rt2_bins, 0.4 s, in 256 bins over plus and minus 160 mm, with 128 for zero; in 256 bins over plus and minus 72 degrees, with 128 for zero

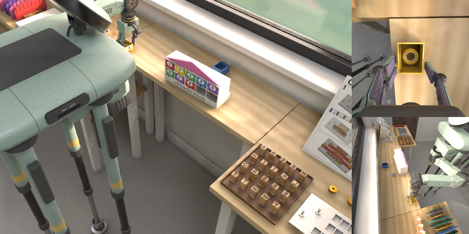R 573 338 935, 0 14 -99, 100 -2 0, 62. Base. Camera -265 -789 1862, 51 48 -71, 70 -71 2

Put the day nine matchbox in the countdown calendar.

0 128 128 128 128 128 128 160 128 128 128
